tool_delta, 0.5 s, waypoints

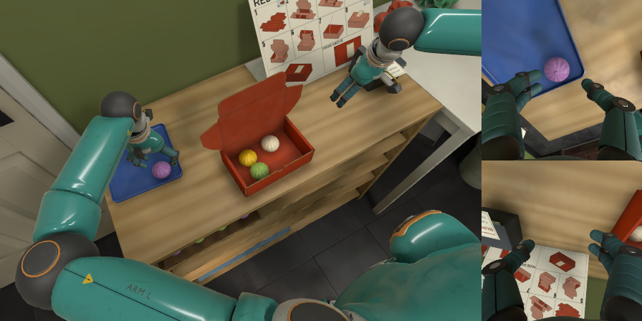R 262 576 521, -4 96 28, -77 15 -62, 85, tips 0 -51 146, 12 50 147, -12 50 147. L -254 657 362, 0 100 5, 100 1 -8, 61, tips 0 40 146, 12 -38 147, -12 -38 147. Base. Camera 1531, -4 88 48, 100 5 0

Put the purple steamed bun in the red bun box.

R500500500500500500499t500500500i500500500m500500500 L504491504500497501503t500501500i500498500m500498500 B500500500
